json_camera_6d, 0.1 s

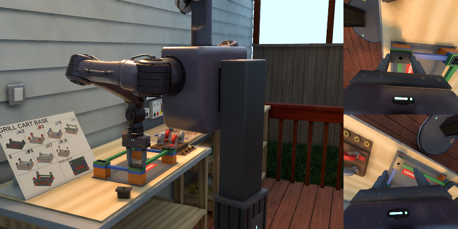R -6 61 1742, 1 98 18, 10 17 -98, 71. L -146 205 1503, 1 98 18, -90 -7 43, 56. Base. Camera 564, 0 -98 -18
{"right": {"position": [-0.006, 0.061, 1.742], "rotation": [0.995, -0.024, 0.092, 0.095, 0.174, -0.980], "gripper": 0.071}, "left": {"position": [-0.146, 0.205, 1.503], "rotation": [-0.439, 0.165, -0.883, -0.899, -0.072, 0.433], "gripper": 0.056}, "base": [0.000, 0.000, 0.000]}

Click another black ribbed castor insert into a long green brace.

{"right": {"position": [-0.005, 0.061, 1.741], "rotation": [0.995, -0.025, 0.092, 0.095, 0.174, -0.980], "gripper": 0.071}, "left": {"position": [-0.145, 0.217, 1.504], "rotation": [-0.439, 0.166, -0.883, -0.899, -0.070, 0.433], "gripper": 0.048}, "base": [0.000, 0.000, 0.000]}
